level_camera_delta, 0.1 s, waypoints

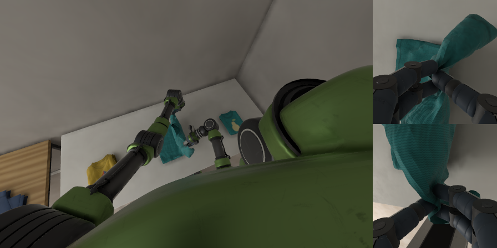R 9 838 239, -35 93 -15, 85 37 36, 0, tips 0 -6 146, 12 6 148, -12 5 146. L -100 832 494, -40 92 -2, 85 38 37, 0, tips 0 6 145, 12 -6 148, -12 -2 145. Base. Camera 1045, 0 90 43, 100 0 0

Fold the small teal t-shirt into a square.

R500500500t500527483i500476487m500481489 L500500500500500500501t500475485i500523487m500516491 B500500500
